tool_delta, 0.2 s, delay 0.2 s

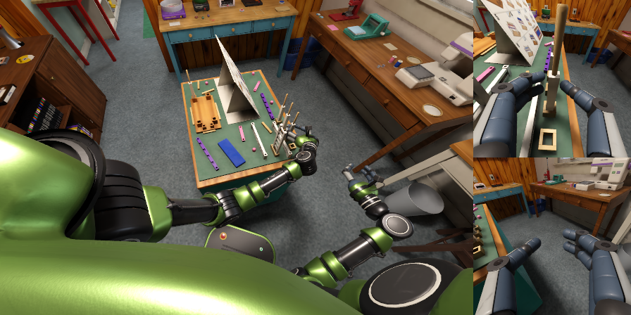R 488 601 288, 36 27 89, 93 -2 -37, 34, tips 0 -26 145, 12 25 146, -12 25 146. L 268 617 510, -25 30 92, 96 0 27, 23, tips 0 21 144, 12 -19 146, -12 -20 146. Base. Camera 735, 0 87 49, 100 0 0

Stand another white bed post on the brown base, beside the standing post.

R500500500500500500499t500501500i500500500m500500500 L500500509500500500495t500496501i500504501m500504501 B500500500
